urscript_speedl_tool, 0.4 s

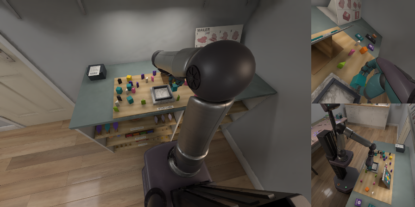R 126 486 494, 0 100 0, 97 0 25, 27, tips 15 24 124, 24 66 126, 6 67 125, -10 41 57, -22 41 52. Base. Head -12 54. Camera 1418, 0 81 58, 100 0 0

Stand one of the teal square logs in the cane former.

speedl(in_tool([-0.030, -0.073, 0.014, 0.00, 0.01, 0.08]), a=5)
rq_move(222)
set_thumb([0.000, 0.003, 0.000])
set_index([0.000, 0.000, 0.000])
set_middle([0.000, 0.000, 0.000])
set_ring([-0.002, 0.004, -0.003])
set_little([-0.001, 0.002, -0.004])
set_base([0.000, 0.000, 0.000])
set_head([0.00, 0.00])
